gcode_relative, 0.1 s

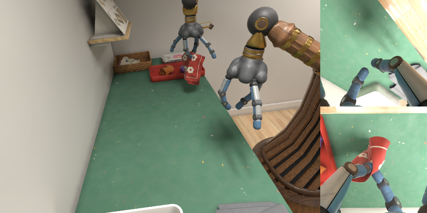R 651 -231 241, 0 0 -100, 70 71 0, 0, tips 0 -12 180, 139 0 161, 0 8 176, -139 0 161. L 591 294 219, 18 0 -98, -98 -3 -18, 16, tips 0 6 176, 139 0 161, 0 -30 179, -140 0 160. Base. Camera 867 926 644, 0 -85 -52, -99 7 -10

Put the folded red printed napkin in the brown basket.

T1 G91 G1 X0.9 Y-6.1 Z0.7 A0.0 B0.0 C-3.0 S0.0
T2 G91 G1 X0.0 Y0.0 Z0.0 A0.0 B0.0 C0.0 S15.8
